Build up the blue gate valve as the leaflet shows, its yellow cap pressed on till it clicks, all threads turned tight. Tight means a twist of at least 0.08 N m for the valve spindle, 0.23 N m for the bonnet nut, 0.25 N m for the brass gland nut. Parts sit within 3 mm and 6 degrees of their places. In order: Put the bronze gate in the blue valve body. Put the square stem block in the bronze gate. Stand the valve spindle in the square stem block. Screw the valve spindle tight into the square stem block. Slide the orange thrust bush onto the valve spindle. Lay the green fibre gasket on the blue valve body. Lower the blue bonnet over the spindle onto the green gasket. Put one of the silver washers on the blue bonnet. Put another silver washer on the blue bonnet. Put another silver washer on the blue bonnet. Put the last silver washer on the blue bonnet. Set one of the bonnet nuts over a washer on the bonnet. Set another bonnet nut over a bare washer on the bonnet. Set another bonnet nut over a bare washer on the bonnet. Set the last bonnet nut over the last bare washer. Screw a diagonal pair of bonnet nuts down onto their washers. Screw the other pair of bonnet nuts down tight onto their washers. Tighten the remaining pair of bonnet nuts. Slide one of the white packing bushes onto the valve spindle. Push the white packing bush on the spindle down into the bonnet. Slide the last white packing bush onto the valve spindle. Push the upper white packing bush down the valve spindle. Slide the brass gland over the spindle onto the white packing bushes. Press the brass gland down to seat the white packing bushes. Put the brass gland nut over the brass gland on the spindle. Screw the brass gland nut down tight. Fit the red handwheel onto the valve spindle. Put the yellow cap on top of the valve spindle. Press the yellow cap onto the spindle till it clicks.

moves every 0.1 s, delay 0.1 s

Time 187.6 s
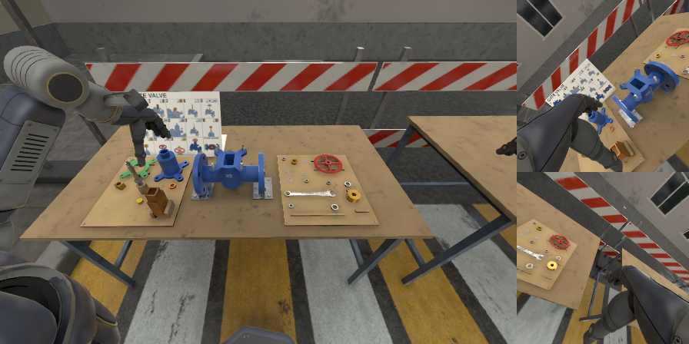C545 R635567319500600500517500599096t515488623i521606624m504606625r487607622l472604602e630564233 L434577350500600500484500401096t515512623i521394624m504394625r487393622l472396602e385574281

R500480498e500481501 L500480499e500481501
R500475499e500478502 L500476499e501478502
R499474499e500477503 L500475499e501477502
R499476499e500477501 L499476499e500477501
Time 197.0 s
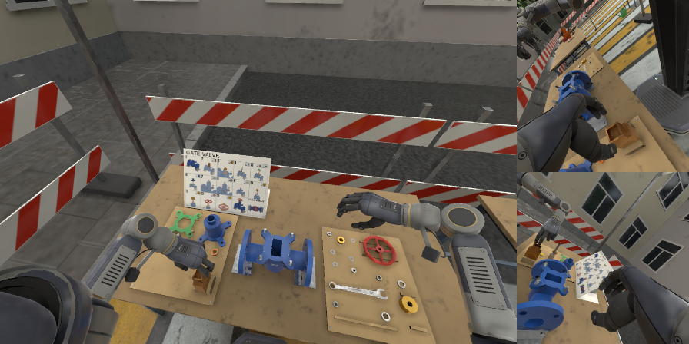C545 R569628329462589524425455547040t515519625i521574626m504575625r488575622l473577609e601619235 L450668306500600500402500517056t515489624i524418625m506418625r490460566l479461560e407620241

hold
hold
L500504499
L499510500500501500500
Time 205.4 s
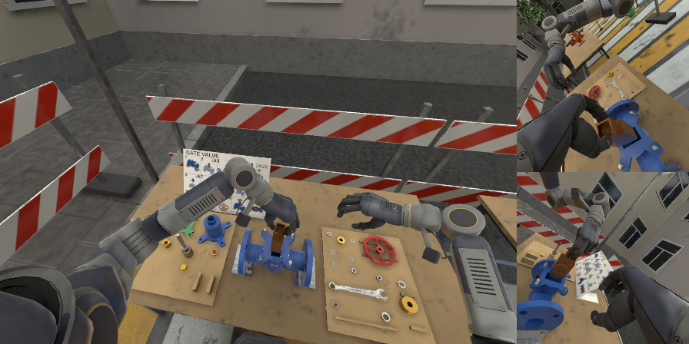C545 R569629328462589524425455547040t515519625i521574626m504575625r488575622l473577609e601619234 L517635324500600502402499518028t512474624i523433626m507431626r490457556l478459551e427609299

L497501499501494498500
L498505498501493498500
L499507498501495498500
L499513499t506465486
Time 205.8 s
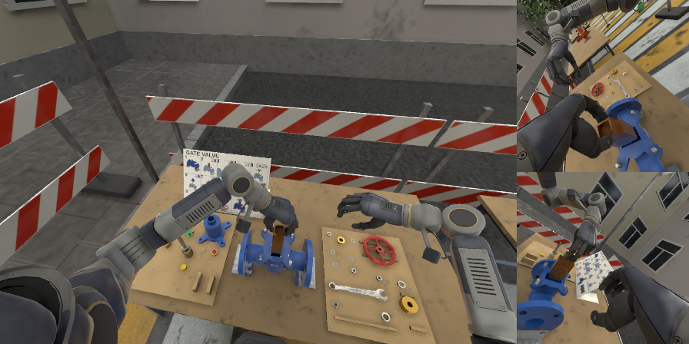C545 R569628328462589524425455547040t515519625i521574626m504575625r488575622l473577609e601619234 L517638324502600503400502510028t513475624i523432626m507431626r490457556l478459551e426612296

L499520499
L499527499e499510489
L499534499e500511487
L499536499e502511486
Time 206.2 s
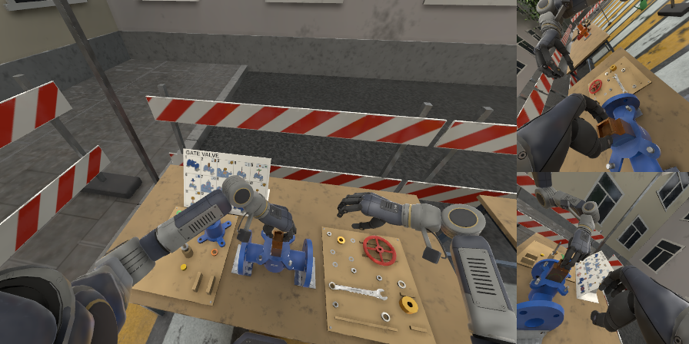C545 R569628328462589524425455547040t515519625i521574626m504575625r488575622l473577609e601619234 L517649324503600503400502509028t514475624i523433626m507431626r490457556l478459551e425616291

L499533499e503509488
L499524498e502506492
L499513498t507465486m498519492e501503496
L499505499e501501499
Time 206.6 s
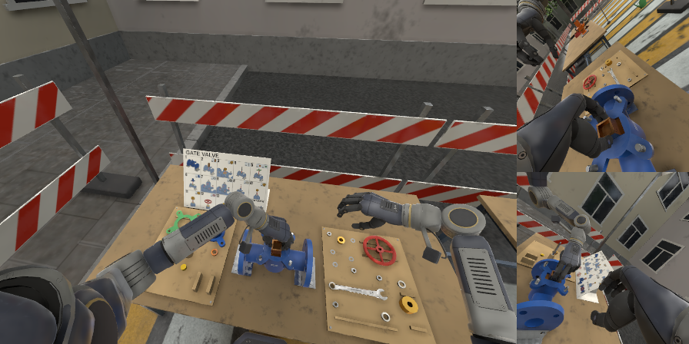C545 R569628328462589524425455547040t515519625i521574626m504575625r488575622l473577609e601619234 L517664324502600503400502509028t514475624i523432626m507431626r490457556l478459551e426621285

Le501500500
L499497499
hold
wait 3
L499499499t503481495i499510497m499510496
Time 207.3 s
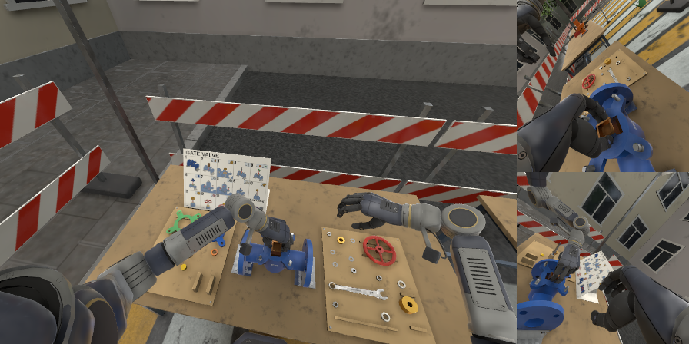C545 R569628328461589524425454547040t515519625i521574626m504575625r488575622l473577609e601619234 L517665324502600503400502509028t514475624i523432626m507431626r490457556l478459551e427621284

Lt500499500i500501500m500501500
Lt500502500i500498500m500499500
Lt500502500i500497500m500497500
Lt500503500i500497500m500496500
Lt500507499i500493499m500493499r500501502l500501501
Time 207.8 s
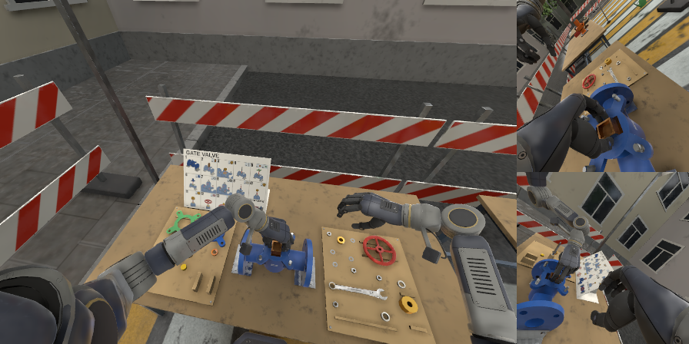C545 R569629328461589524425454547040t515519625i521574626m504575625r488575622l473577609e601619235 L517665325503600503400502509033t514478624i523430626m507429626r490457556l478459551e427621285

Lt501507500i500493500r500503503l501503503
Li500495500r500502506l501502505
Lt501501500r500501504
Ll500500502
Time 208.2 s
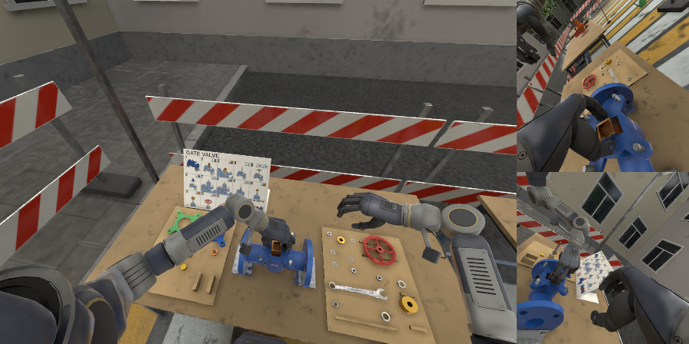C545 R569628328461589524425454547040t515519625i521574626m504575625r488575622l473577609e601619235 L517665325503600503400502509047t515484624i523423626m507423625r490460559l479461554e427621285

L499494499r500500502l500500502
L499483499
L499474499r500500502
L500470499r500500502l500500502e496490513
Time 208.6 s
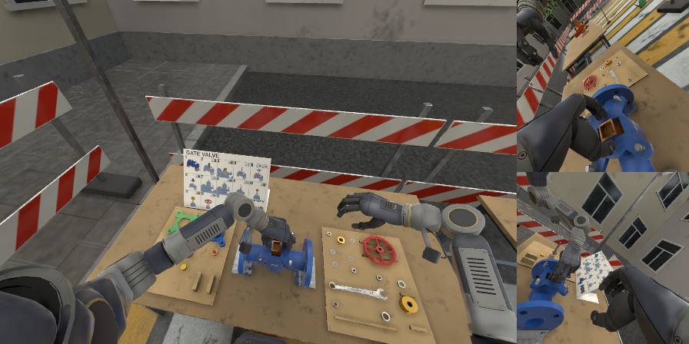C545 R569628328462589524425454547040t515519625i521574626m504575625r488575622l473577609e601619235 L517662325503600503400502509046t515484624i523422626m507422625r490459563l478461557e426621285

L500475499r500500502
L499486499r500500502
L499494499
Ll501500501
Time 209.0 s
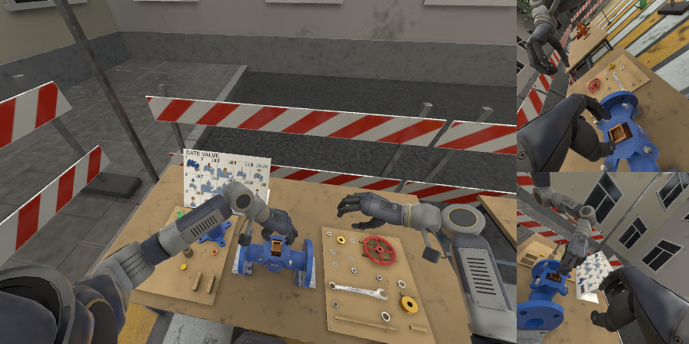C545 R569628328461589524425454547040t515519625i521574626m504575625r488575622l473577609e601619235 L517652325503600503400502509046t515484624i523422626m507422625r490460565l478461559e425618289

hold
hold
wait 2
L489501504500497500500t500497500i500502500m499502500
L477504508500495500500t500491499i500505499m499505499r500500498l500499498
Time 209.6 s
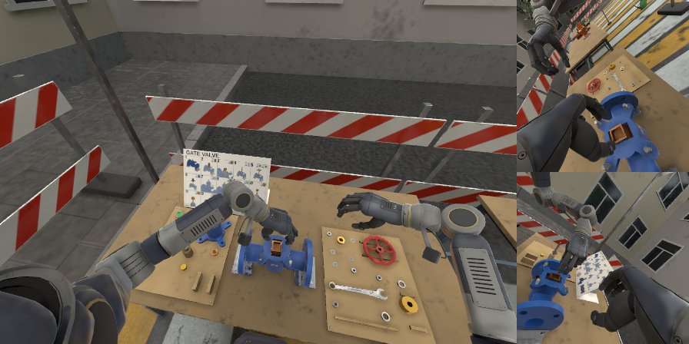C545 R569628328462589524425454547040t515519625i521574626m504575625r488575622l473577609e601619235 L517652324503600503400502509046t515484624i523422626m507422625r490459566l479461560e425617290

L465506512500494500500t500496500i500502500m500502500r500501500l500500499
L457508515500492500500t500502500i500499500m500499500r500500501l500500501
L452509517499490500500l500500501e482503478
L450509518499490500500e483501480
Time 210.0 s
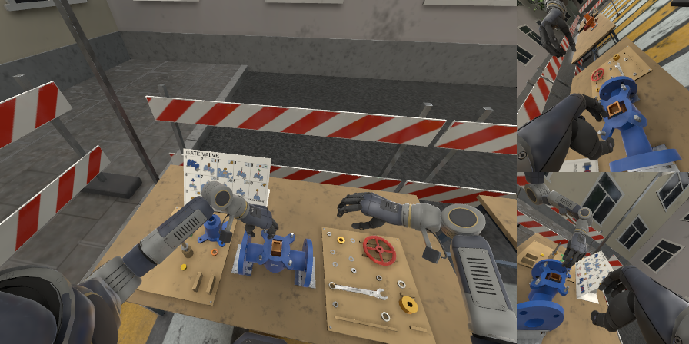C545 R569628328461589524425454547040t515519625i521574626m504575625r488575622l473577609e601619235 L500655331502600503400503497041t515480624i523424625m506424625r490460566l479461560e419620281

L450509519500490501500e486501482
L451509519500490501500e489500484
L451510519499490500500e490498487
L450510518499490500500e491497490
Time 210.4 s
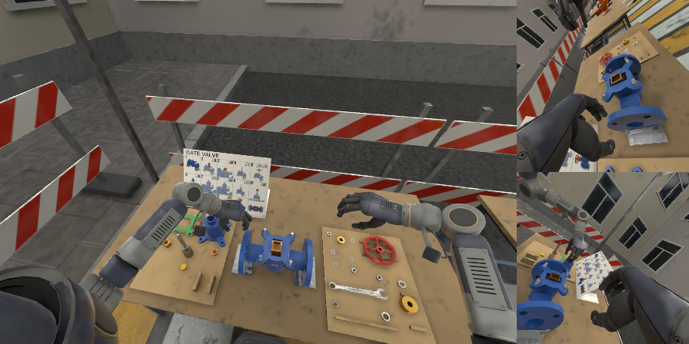C545 R569628328462589524425454547040t515519625i521574626m504575625r488575622l473577609e601619235 L478659340502600503402502481044t515483624i523424625m506423625r490460566l479461560e413621272

L450510517500490501500e491498492
L450509516500489501500e492497493
L449510514500488501500e493498492
L448512510500487500500e494498491
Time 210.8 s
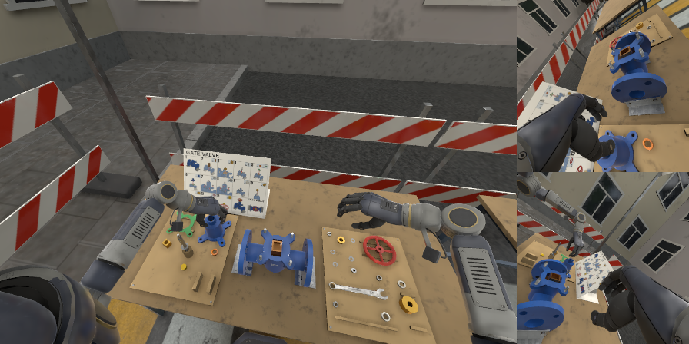C545 R569628328462589524425455547040t515519625i521574626m504575625r488575622l473577609e601619235 L456664348501600502406502465044t515483624i523424625m506423625r490460566l479461560e409620267

L449513505500486500500
L449513502500485501500
L449515498499485501500
L449516495499484500500
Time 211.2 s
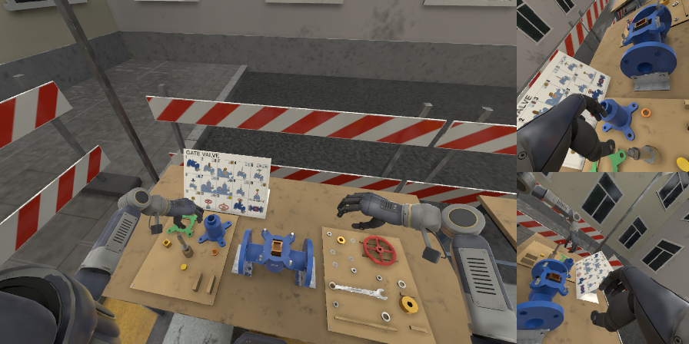C545 R569628328462589524425455547040t515519625i521574626m504575625r488575622l473577609e601619235 L433670350500600502416501445044t515483624i523424625m506423625r490460566l479461560e408620262

L450516492499483500500e498502486
L451518491499483500500e498501487
L457524492500485501500e501501492
L465531493500488501500
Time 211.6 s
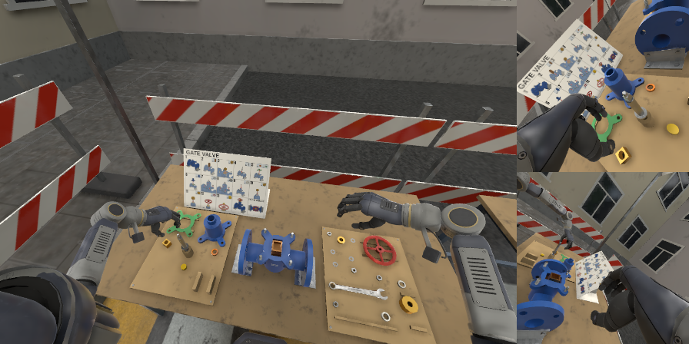C545 R569628328462589524425455547040t515519625i521574626m504575625r488575622l473577609e601619235 L410678347501600500433501426044t515483624i523424625m506423625r490460566l479461560e407621256

L478532495500493500500
L491527498500497500500
L498517499
L500508499
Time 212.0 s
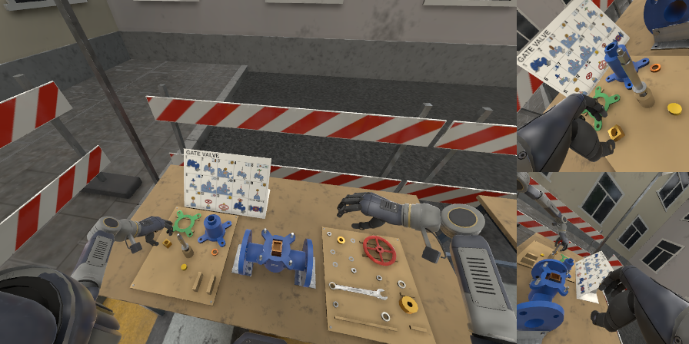C545 R569628328462589524425455547040t515519625i521574626m504575625r488575622l473577609e601619235 L402692345501600500440500420044t515483624i523424625m506423625r490460566l479461560e409622257

hold
hold
hold
hold
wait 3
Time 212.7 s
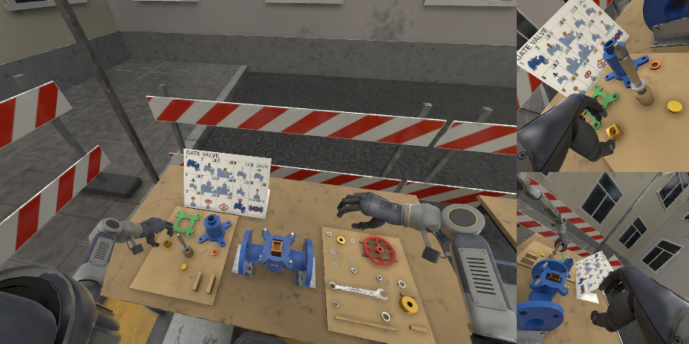C545 R569628328462589524425455547040t515519625i521574626m504575625r488575622l473577609e601619235 L402693345500600500440500420044t515483624i523424625m506423625r490460566l479461560e409622257

L501499500
hold
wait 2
L501510499500496500500
L501520499500493500500
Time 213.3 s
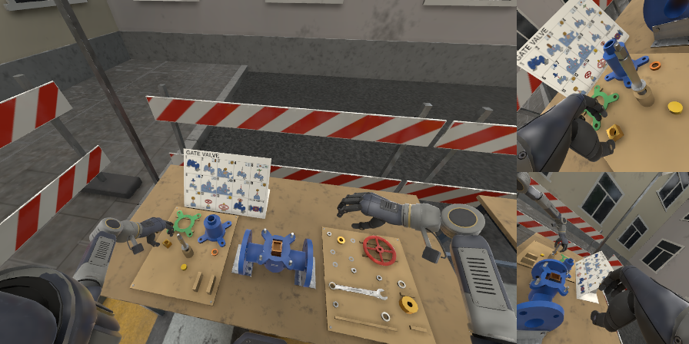C545 R569628328462589524425455547040t515519625i521574626m504575625r488575622l473577609e601619235 L402693346500600500440500420044t515483624i523424625m506423625r490460566l479461560e409622257

L500519499500495500500
L499512500
L500507500
L500503499
